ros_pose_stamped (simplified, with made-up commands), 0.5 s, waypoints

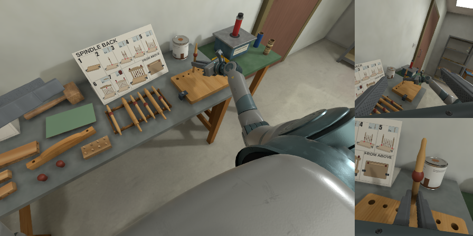R 742 -552 96, 92 16 -36, 17 -98 0, 13. L 477 64 457, 38 -92 -7, -82 -37 44, 128. Base. Camera 114 -38 706, 48 -30 -83, -53 -85 0
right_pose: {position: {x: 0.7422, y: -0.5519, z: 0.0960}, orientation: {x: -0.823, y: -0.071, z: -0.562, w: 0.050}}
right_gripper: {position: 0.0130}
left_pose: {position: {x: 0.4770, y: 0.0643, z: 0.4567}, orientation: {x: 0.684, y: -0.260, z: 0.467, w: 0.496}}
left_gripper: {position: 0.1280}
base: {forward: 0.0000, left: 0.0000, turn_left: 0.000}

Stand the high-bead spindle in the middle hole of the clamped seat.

right_pose: {position: {x: 0.7425, y: -0.5523, z: 0.0962}, orientation: {x: -0.823, y: -0.071, z: -0.561, w: 0.050}}
right_gripper: {position: 0.0280}
left_pose: {position: {x: 0.4778, y: 0.0636, z: 0.4565}, orientation: {x: 0.685, y: -0.260, z: 0.466, w: 0.496}}
base: {forward: -0.0001, left: 0.0000, turn_left: 0.000}
